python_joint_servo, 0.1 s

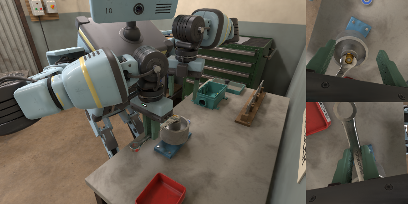R joints 132 44 -83 112 103 -100 -26, 460 -185 983, 0 1 -100, -99 -11 0, 17. L joints 142 12 -84 96 111 -98 23, 426 -12 1037, 0 0 -100, 90 43 0, 70. Torso joints 345. Base. Camera 769 -451 1323, -65 57 -50, 67 74 -1
right.servo_j([2.311, 0.762, -1.450, 1.958, 1.802, -1.744, -0.458])
right.gripper.move(0.017)
left.servo_j([2.473, 0.202, -1.463, 1.684, 1.944, -1.704, 0.395])
left.gripper.move(0.070)
torso.move(0.345)
base.move(0.000, 0.000, 0.000)

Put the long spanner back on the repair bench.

right.servo_j([2.330, 0.778, -1.469, 1.960, 1.810, -1.735, -0.473])
right.gripper.move(0.000)
left.servo_j([2.476, 0.202, -1.462, 1.683, 1.945, -1.706, 0.396])
torso.move(0.344)
